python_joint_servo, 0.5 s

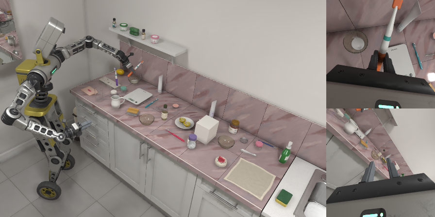R joints 39 86 -75 101 31 46 153, 442 -309 170, 64 76 1, 32 -28 90, 34. L joints 109 54 -122 77 -106 57 61, 609 448 188, 50 30 -82, 52 -85 1, 16. Torso joints 469. Base. Camera 952 -1700 1325, -2 82 -57, 99 8 8
right.servo_j([0.686, 1.509, -1.314, 1.755, 0.537, 0.810, 2.677])
right.gripper.move(0.034)
left.servo_j([1.909, 0.945, -2.123, 1.335, -1.853, 0.991, 1.073])
left.gripper.move(0.016)
torso.move(0.469)
base.move(0.000, 0.000, 0.000)

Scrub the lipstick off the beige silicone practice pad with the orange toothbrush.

left.servo_j([1.861, 0.985, -2.048, 1.258, -1.693, 0.954, 1.108])
left.gripper.move(0.000)
